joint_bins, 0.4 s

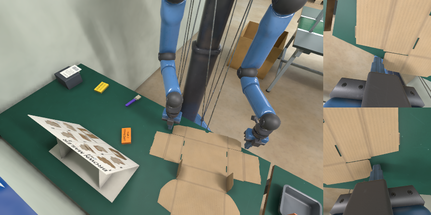R joints -12 -16 111 0 -94 20, 326 -163 27, 0 0 -100, -15 -99 0, 0. L joints 7 -7 103 0 -95 -15, 388 251 29, 0 0 -100, -15 -99 0, 0. Torso joints 759. Base. Camera 859 -193 841, -63 -3 -78, -11 99 5

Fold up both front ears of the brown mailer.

127 129 123 128 133 129 1 126 128 124 128 133 129 1 128 128 128 128
